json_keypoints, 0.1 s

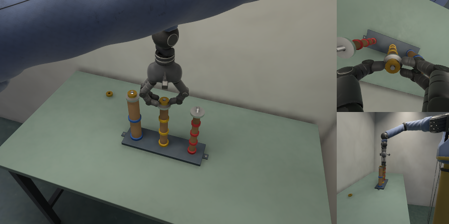R 150 -797 252, 1 0 -100, 70 71 0, 35, tips 0 -30 159, 15 28 160, -15 28 160. Base. Camera -330 -358 859, 51 -49 -71, -68 -74 2
{"arm": {"points": [149.5, -796.9, 371.9, 130.6, -816.3, 251.8, 169.5, -777.1, 252.1], "thumb": [0.0, -29.7, 158.5], "index": [15.2, 28.2, 159.9], "middle": [-15.2, 27.9, 159.8]}, "base": [0.0, 0.0, 0.000]}

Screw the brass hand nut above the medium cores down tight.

{"arm": {"points": [150.4, -796.8, 372.1, 141.2, -823.4, 252.2, 159.3, -770.9, 252.1], "thumb": [0.0, -29.6, 158.5], "index": [15.2, 28.0, 160.0], "middle": [-15.2, 27.8, 159.8]}, "base": [0.1, 0.0, 0.000]}
